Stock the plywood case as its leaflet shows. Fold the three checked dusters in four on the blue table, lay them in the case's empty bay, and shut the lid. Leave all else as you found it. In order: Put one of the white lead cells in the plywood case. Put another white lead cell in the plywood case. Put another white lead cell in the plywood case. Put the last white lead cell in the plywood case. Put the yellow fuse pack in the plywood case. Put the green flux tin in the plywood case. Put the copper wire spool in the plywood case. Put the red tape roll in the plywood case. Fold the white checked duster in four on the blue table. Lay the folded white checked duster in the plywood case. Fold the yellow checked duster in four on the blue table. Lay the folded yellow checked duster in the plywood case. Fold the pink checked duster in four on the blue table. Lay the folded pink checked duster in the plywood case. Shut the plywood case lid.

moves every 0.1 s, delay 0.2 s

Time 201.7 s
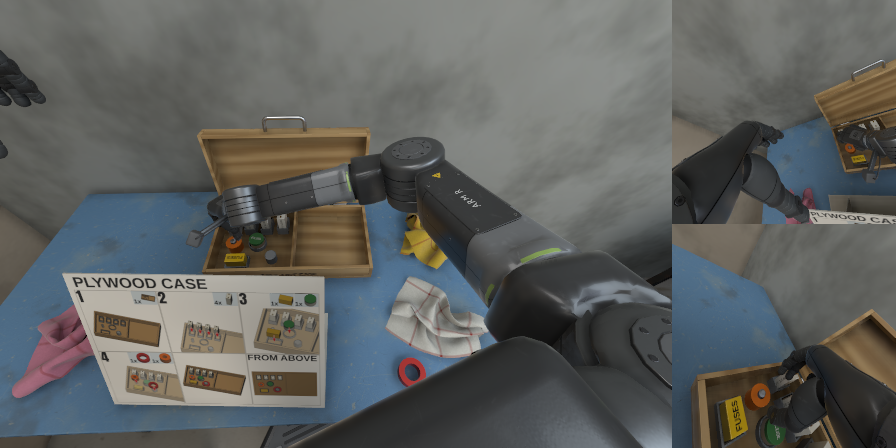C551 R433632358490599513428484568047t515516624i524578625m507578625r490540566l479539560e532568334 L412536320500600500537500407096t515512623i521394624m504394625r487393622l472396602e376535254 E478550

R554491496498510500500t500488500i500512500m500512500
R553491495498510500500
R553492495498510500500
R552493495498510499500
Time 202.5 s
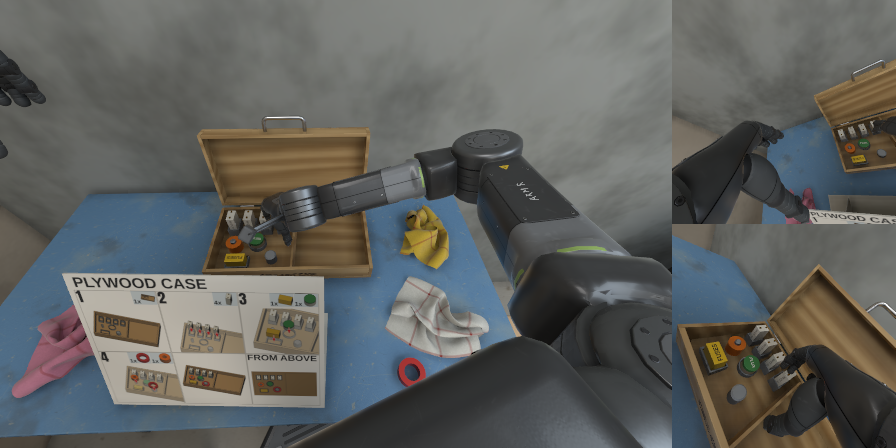C551 R468628355493599511446487583072t515503624i524590625m507590625r490540566l479539560e560565337 L412536320501600500537500407096t515512623i521394624m504394625r487393622l472396602e376535254 E478550

R554499495498511499500
R552500495499511499500
R552500495499511499500
R552501496499510499500
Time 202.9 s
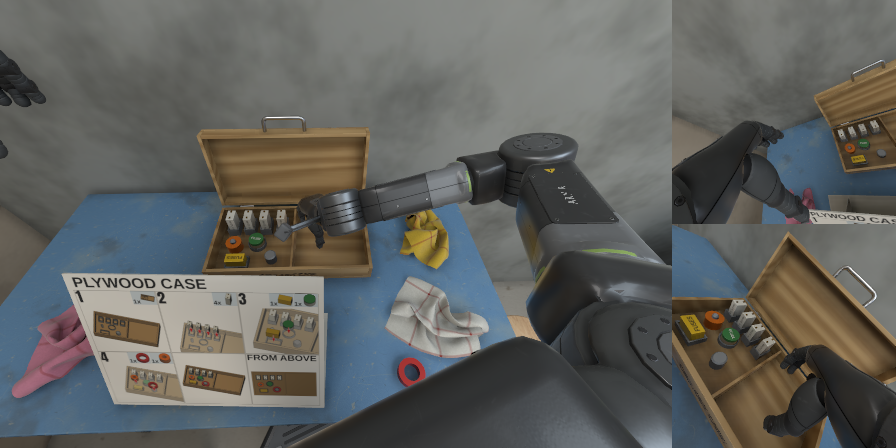C551 R489627353495599509459490590072t515503624i524590625m507590625r490540566l479539560e577564333 L412536320500600500537500407096t515512623i521394624m504394625r487393622l472396602e376535254 E478550

R552502496499510499500
R552503497499509499500
R552504497499509500500
R549504498500508500500
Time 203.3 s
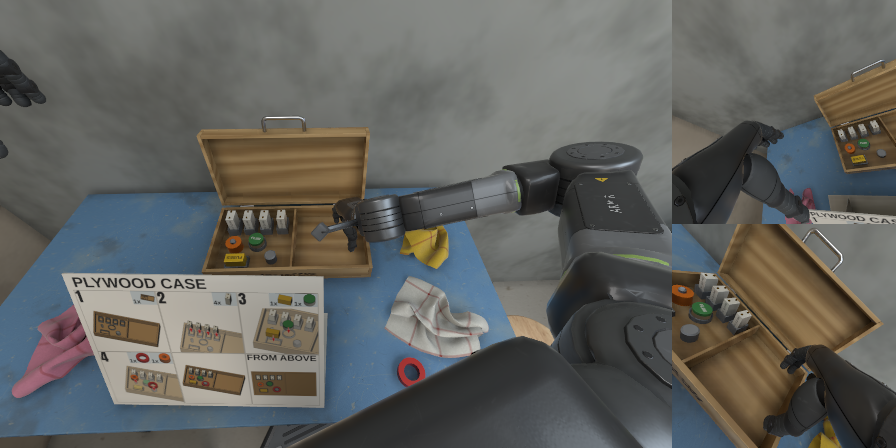C551 R509628352497600509472491595072t515503624i524590625m507590625r490540566l479539560e593563326 L412536320500600500537500407096t515512623i521394624m504394625r487393622l472396602e376535254 E478550

R532503498
hold
hold
hold
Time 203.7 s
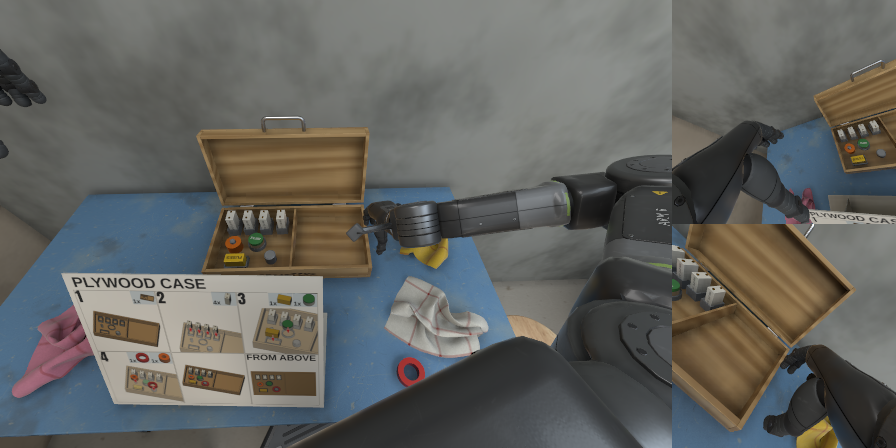C551 R525630351498600509480491598072t515503624i524590625m507590625r490540566l479539560e606560315 L412536320500600500537500407096t515512623i521394624m504394625r487393622l472396602e375535254 E478550

hold
R500499499
hold
hold
hold
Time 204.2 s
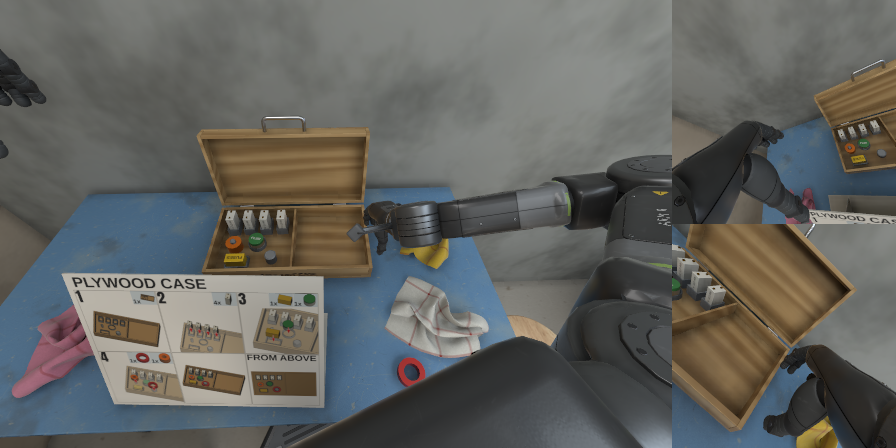C551 R525630351498600509480491598072t515503624i524590625m507590625r490540566l479539560e607560315 L412536320500600500537500407096t515512623i521394624m504394625r487393622l472396602e376535254 E478550

hold
hold
R499499499
hold
R499499499
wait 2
B498500500
B490501500
R500499499 B479503500
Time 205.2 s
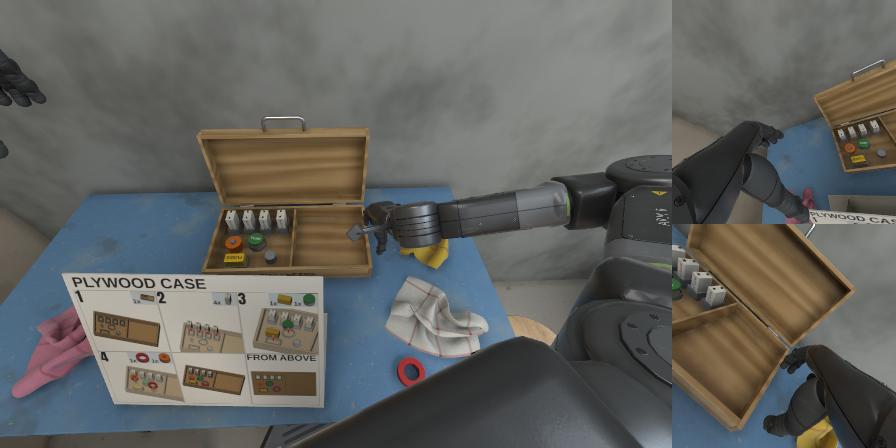C551 R525630351498600509480491598072t515503624i524590625m507590625r490540566l479539560e607560315 L412536320500600500537500407096t515512623i521394624m504394625r487393622l472396602e376535254 E478550

B467505500
B456507500
B447508500
B440509500
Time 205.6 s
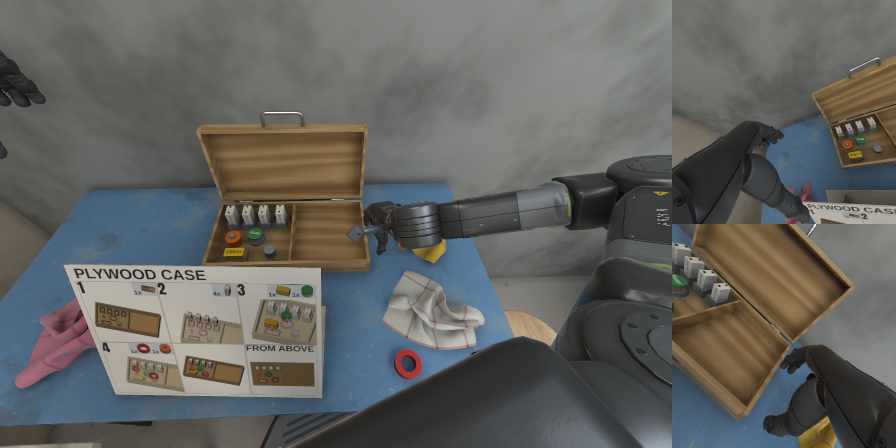C551 R525630350498600508480492598072t515503624i524590625m507590625r490540566l479539560e607560313 L413536319500600499537499407096t515512623i521394624m504394625r487393622l472396602e376534251 E478550

B437509500
B433510500
B433510500
B435509501
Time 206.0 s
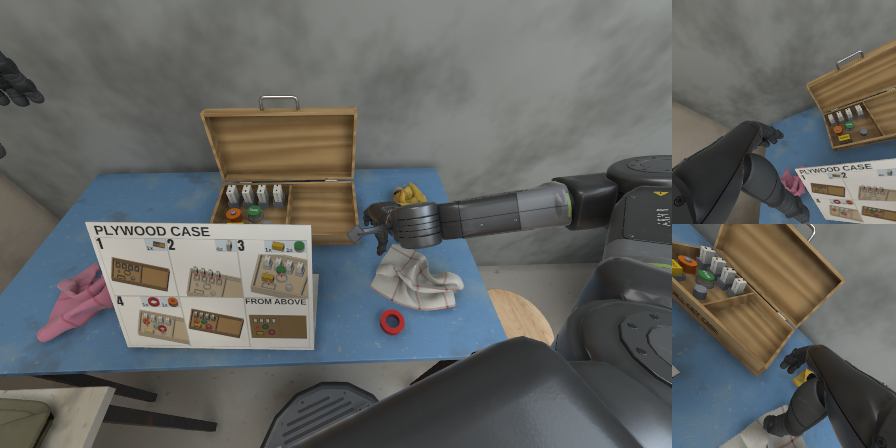C551 R525630351498600509480491598072t515503624i524590625m507590625r490540566l479539560e607560315 L412535320500600500537500407096t515512623i521394624m504394625r487393622l472396602e376535253 E478550

B439509501
B445508500
B454507500
B463505500
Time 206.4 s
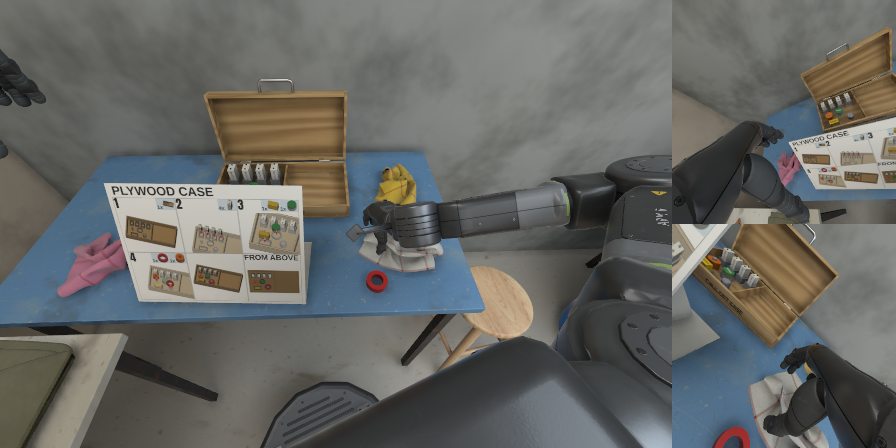C551 R525630352498600509480491598072t515503624i524590625m507590625r490540566l479539560e606561316 L412536320500600500537500407096t515512623i521394624m504394625r487393622l472396602e376535254 E478550

B475504500
B486502500
hold
hold
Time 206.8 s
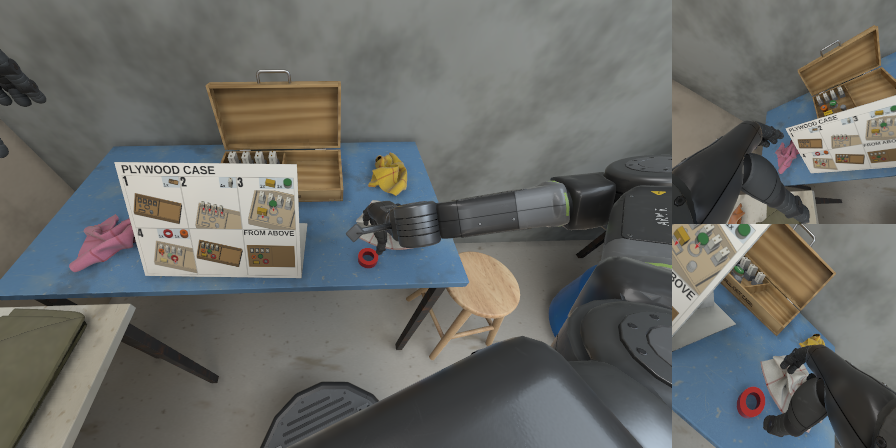C550 R525630352498600509480491597072t515503624i524590625m507590625r490540566l479539560e606561317 L412535321500600500537500407096t515512623i521394624m504394625r487393622l472396602e375535255 E478550

hold
hold
hold
hold
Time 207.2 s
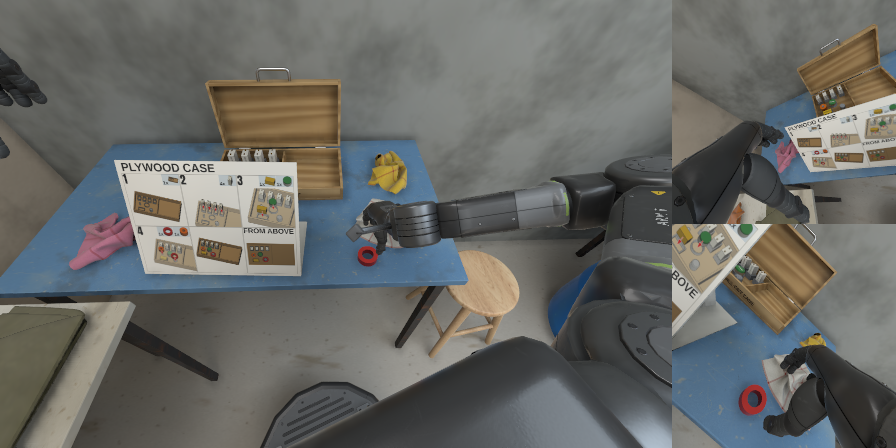C551 R525630351498600509480491598072t515503624i524590625m507590625r490540566l479539560e607561315 L412536320500600499537499407096t515512623i521394624m504394625r487393622l472396602e376535253 E478550

hold
hold
hold
hold
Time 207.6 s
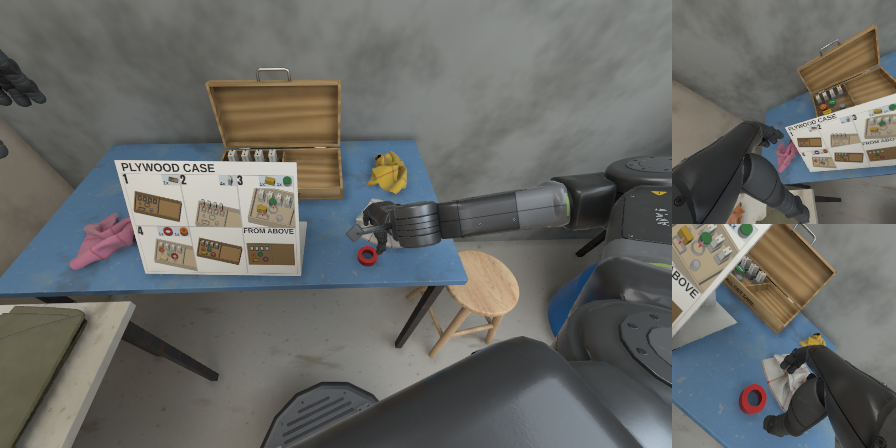C551 R525630351498600509480491598072t515503624i524590625m507590625r490540566l479539560e606561316 L412536320500600500537500407096t515512623i521394624m504394625r487393622l472396602e376535254 E478550

hold
hold
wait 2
R499508500500493500500
R498517501499486500500
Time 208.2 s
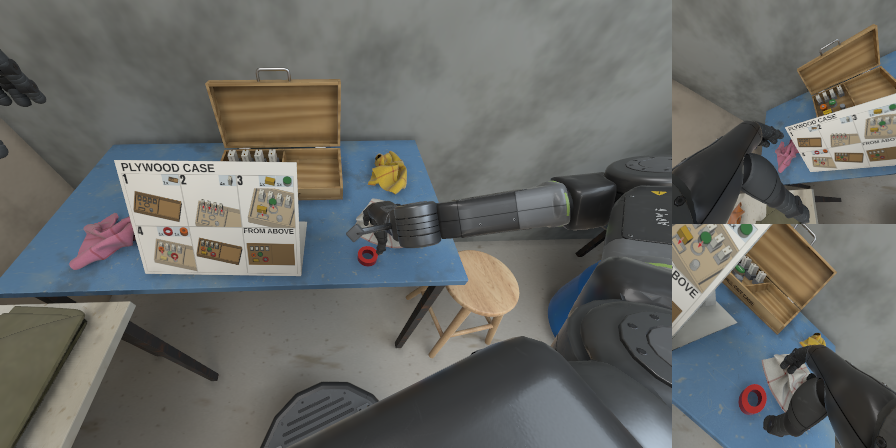C551 R525630351498600509480491598072t515503624i524590625m507590625r490540566l479539560e606561315 L412536320500600500537500407096t515512623i521394624m504394625r487393622l472396602e376535254 E478550

R499523502499482499500
R498522502499482499500
R498522502499482500500
R498521502499482500500
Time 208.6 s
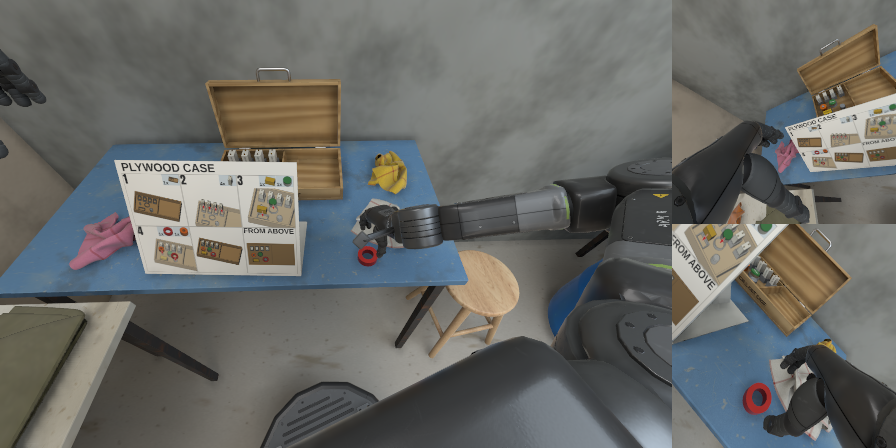C551 R524636352497600507465492593072t515503624i524590625m507590625r490540566l479539560e608561314 L412536320500600500537500407096t515512623i521394624m504394625r487393622l472396602e376535254 E478550

R499521501499486500500
R499520501500490500500
R499518500500495500500
R499517500
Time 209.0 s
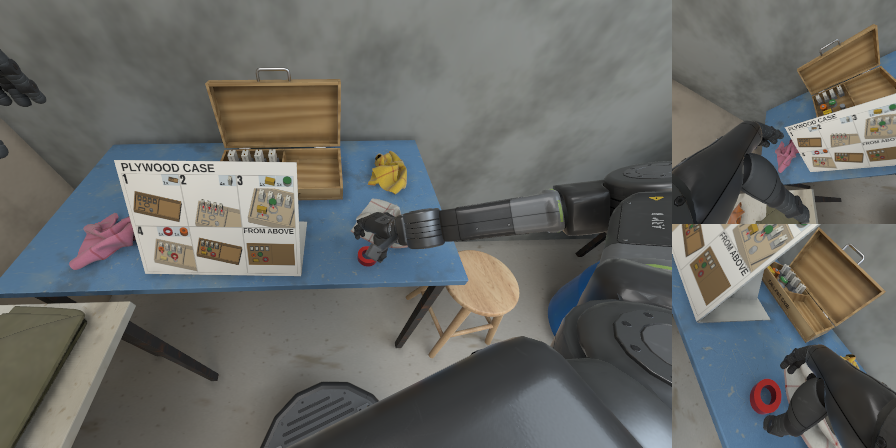C551 R524645353497600505444494583072t515503624i524590625m507590625r490540566l479539560e608562314 L412536320500600500537500407096t515512623i521394624m504394625r487393622l472396602e376535254 E478550

R499516499e498512499
R500514499e500517495
R500509499e501515494
Re501507497
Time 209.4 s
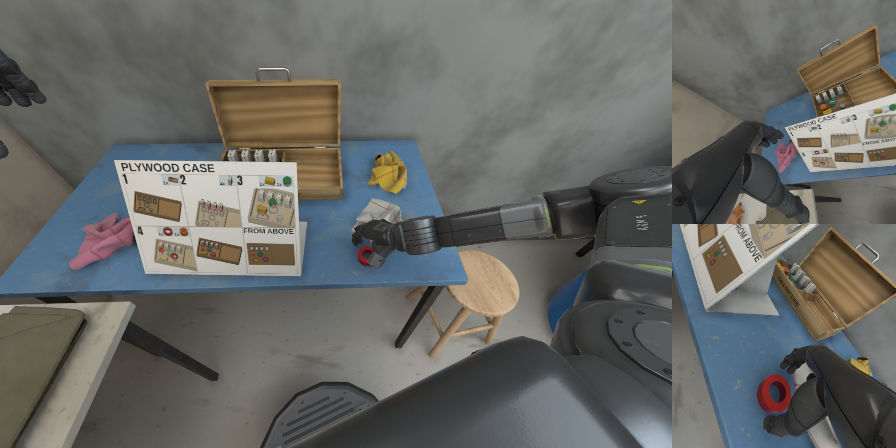C551 R523652353497600505440494580072t515503624i524590625m507590625r490540566l479539560e606566315 L412536320500600500537500407096t515512623i521394624m504394625r487393622l472396602e376535254 E478550

hold
hold
hold
R500499500t500506500i500495500m500495500
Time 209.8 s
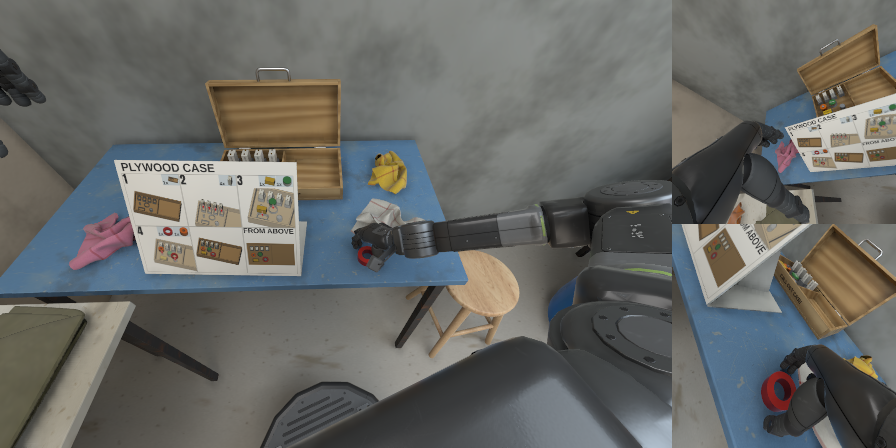C551 R523655353497600505441494580072t515503624i524590625m507590625r490540566l479539560e606569313 L412536320500600500537500407096t515512623i521394624m504394625r487393622l472396602e376535254 E478550

hold
R500499500500500501500t500506500i500495500m500495500
Rt500505500i500495500m500495500
Rt500504500i500495500m500495500
Rt500504500i500495500m500495500
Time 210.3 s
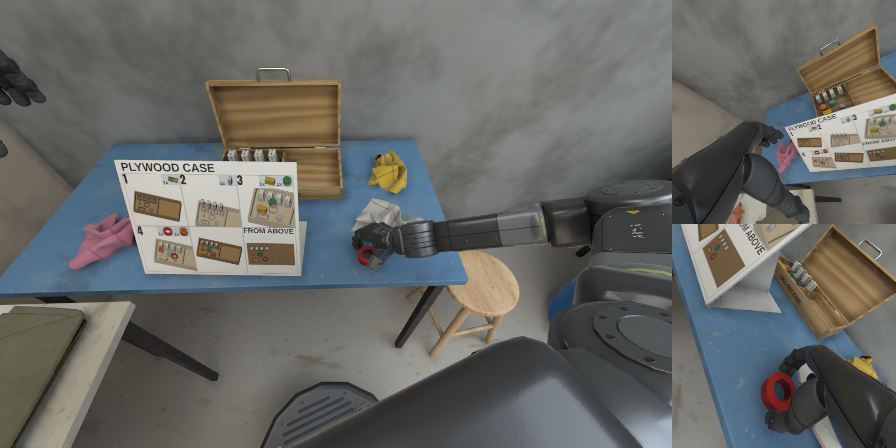C551 R523655353496600505441494580060t515509624i524585625m507585625r490540566l479539560e606569313 L412535320500600500537500407096t515512623i521394624m504394625r487393622l472396602e376535254 E478550

R500499499t500504500i500495500m500495500
Rt500499500i500495500m500495500
Rt500502500i500499500m500499500
Rt500510499i499497500m500497499r500501498l500500498
Rt501518498i499495499m499495498r500500497
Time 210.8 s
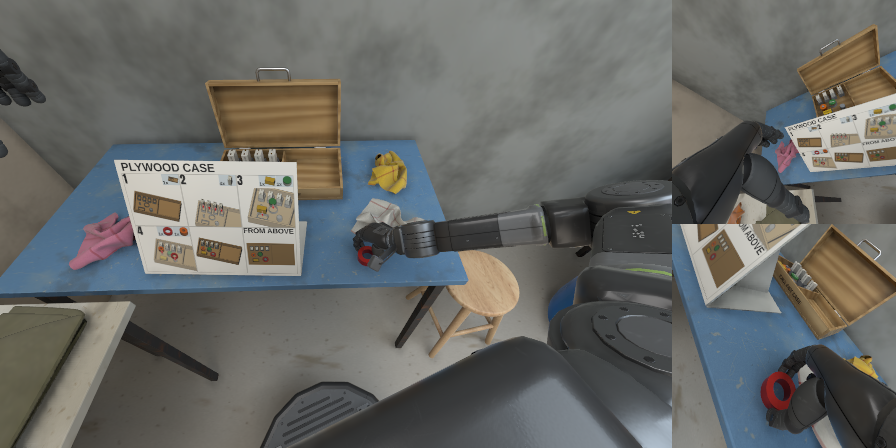C551 R523655353496600505441494580052t515512624i524578625m507579626r490540566l479539560e606569313 L412536320500600500537500407096t515512623i521394624m504394625r487393622l472396602e376535254 E478550

Rt501519498i499493499m499492498r500500497l501500497
Rt501518498i499490499m500490498r500500497
R500494499t501518497r500500497l501501497
R500487499r500500497
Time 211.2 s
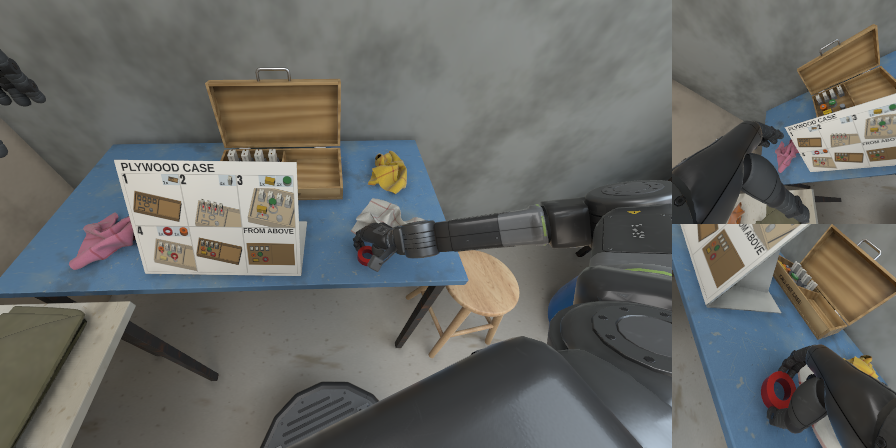C551 R523655353496600505441494580049t515515624i523579625m506579625r490540563l479539557e606569313 L412536320500600500537500407096t515512623i521394624m504394625r487393622l472396602e376535254 E478550

R499479500r500500497l500500498
R497475502r500501497l500500498
R494471504500499500500
R491468507500498500500r500501498l500501498
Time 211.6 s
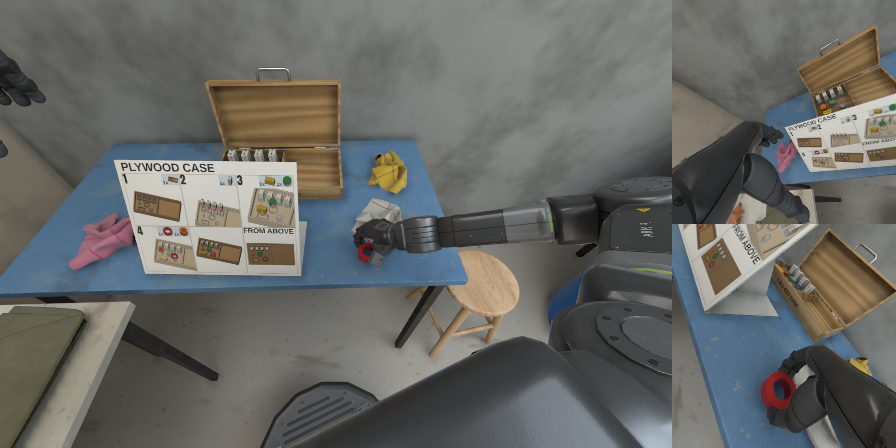C551 R523649353496600505441494580049t515514624i524578626m506578625r490540559l479540554e607567313 L412536320500600500537500407096t515512623i521394624m504394625r487393622l472396602e376535254 E478550

R489464509500497500500
R487462511
R489469509500498500500r499501499l500501499
R493482504
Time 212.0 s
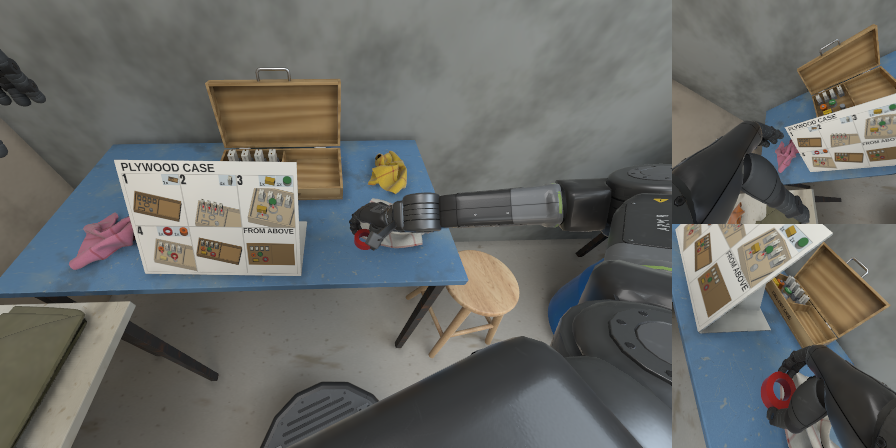C551 R520637356496600505439494579049t515514624i524578626m506578625r491541557l479541552e608563313 L412536320500600500537500407096t515512623i521394624m504394625r487393622l472396602e376535254 E478550

hold
hold
hold
B503500500
B510499500
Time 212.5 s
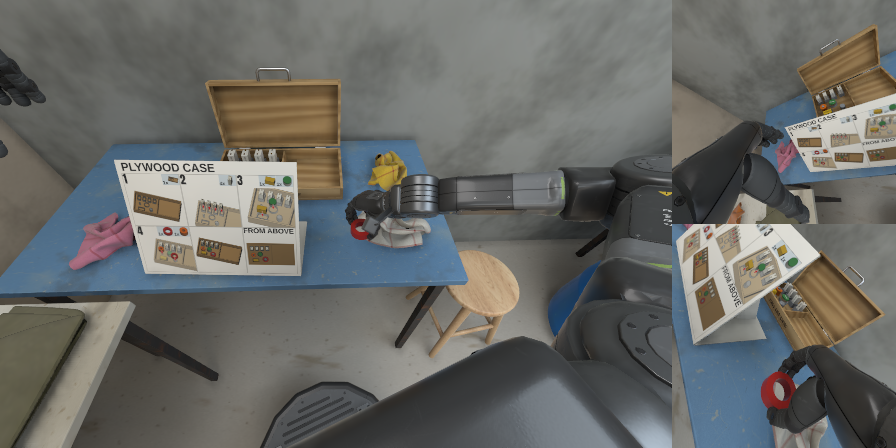C551 R517631358495600504438494578049t515514624i524578626m506578625r490542556l478542551e607560315 L412536320500600500537500407096t515512623i521394624m504394625r487393622l472396602e376535254 E478550

B521497500
B533496500
B543495500
B551494500
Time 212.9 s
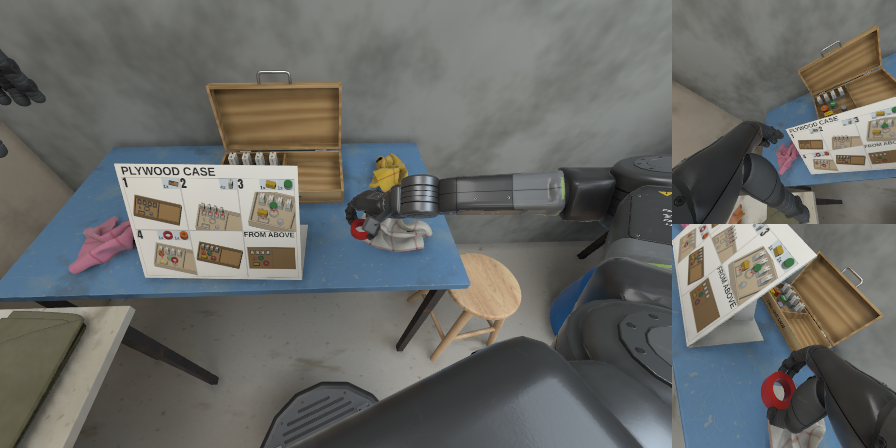C550 R517630359495600505438493578049t515514624i524578626m506578625r490542556l478542551e607560315 L412535320500600500537500407096t515512623i521394624m504394625r487393622l472396602e376535254 E478550

B558493500
B562493500
B563493500
B561493500
